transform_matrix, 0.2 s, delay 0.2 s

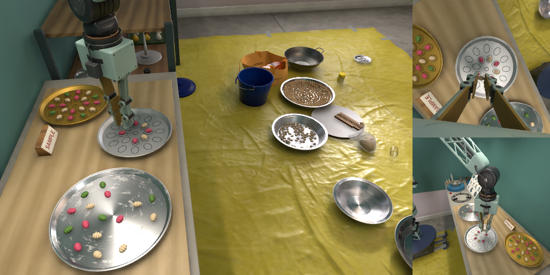R 675 701 82, -1 -1 -100, -60 -80 1, 20. Camera -53 538 658, 73 -8 -68, -11 -99 0
matrix: 0.797 -0.604 -0.014 0.675 -0.604 -0.797 -0.005 0.701 -0.008 0.013 -1.000 0.082; gripper: 0.020

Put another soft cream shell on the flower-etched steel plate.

matrix: 0.722 -0.691 -0.003 0.708 -0.691 -0.722 0.003 0.701 -0.005 0.000 -1.000 0.068
